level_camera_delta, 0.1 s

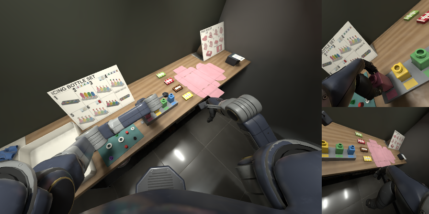R 244 475 292, 0 100 -1, 13 1 99, 68, tips 15 5 125, 24 88 125, 6 89 125, -10 41 66, -21 39 60. L -100 594 391, -2 100 0, 63 1 -78, 35, tips 15 -20 124, 24 -70 125, 6 -70 125, -10 -43 56, -22 -42 51. Base. Camera 711, 0 82 57, 100 0 0

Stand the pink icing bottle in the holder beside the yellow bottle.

R500500500500500500499t500500500i500500500m500500500r500500500l500500500 L500505499500500500485t501485497i499509498m499508497r500500500l500500500 B500500500
